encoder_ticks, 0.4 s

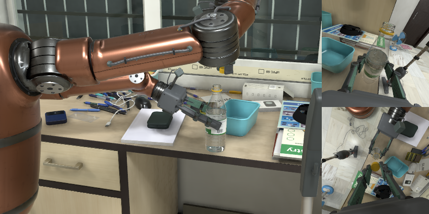R joints 59 92 -30 76 -88 107 -130, 550 -559 277, 0 -1 -100, 75 67 -1, 30. L joints 77 -21 -50 47 71 -33 148, 544 -537 103, 2 -92 -39, -100 -2 0, 60. Torso joints 250. Camera -842 -819 713, 88 29 -37, 31 -95 -3
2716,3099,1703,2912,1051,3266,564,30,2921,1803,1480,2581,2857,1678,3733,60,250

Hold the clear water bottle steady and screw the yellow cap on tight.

2683,3108,1706,2969,1078,3234,519,21,2922,1805,1480,2583,2856,1677,3734,54,250
